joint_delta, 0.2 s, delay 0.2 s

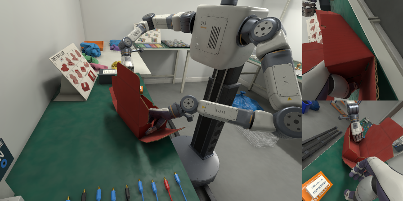R joints 69 79 -94 111 120 -41 -69, 426 -278 101, 7 11 -99, 23 97 12, 32, tips 15 23 125, 21 70 125, 4 70 125, -12 71 122, -28 73 109. L joints 24 45 -61 114 4 -37 -22, 513 115 23, 76 17 -62, -16 98 7, 0, tips 15 -41 123, 21 -53 125, 3 -52 125, -12 -50 121, -26 -49 109. Torso joints 731. Base. Camera 773 556 496, -45 -73 -52, -87 49 6

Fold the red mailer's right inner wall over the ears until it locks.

R456348553222754322136501t500500500i500500500m500500500l500500500 L490497504492482509504500t506463478i499521489m501511494r501506497l501500499 T499 B500500500
